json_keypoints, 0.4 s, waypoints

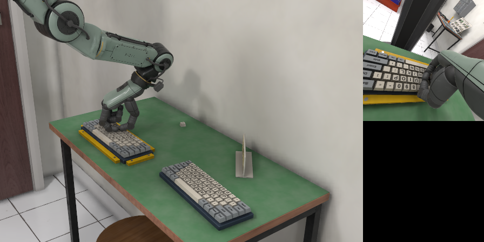R 405 294 23, -3 0 -100, -99 -11 3, 0, tips 22 45 127, 25 66 128, 8 52 82, -13 48 74. Base. Camera 506 -1043 650, 6 91 -41, 100 -7 1
{"arm": {"points": [408.8, 294.7, 142.8, 415.2, 295.3, 22.5, 395.4, 293.1, 23.1], "thumb": [22.3, 45.1, 126.5], "index": [25.4, 65.6, 128.3], "middle": [8.3, 52.0, 82.1], "ring": [-13.2, 48.0, 74.2]}, "base": [0.0, 0.0, 0.000]}

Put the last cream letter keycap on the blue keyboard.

{"arm": {"points": [418.0, 297.7, 157.5, 430.8, 296.0, 37.1, 398.9, 298.1, 37.9], "thumb": [22.4, 34.2, 128.3], "index": [23.2, 77.4, 130.6], "middle": [8.3, 52.2, 89.4], "ring": [-13.2, 48.4, 79.2]}, "base": [-0.1, 0.0, 0.000]}
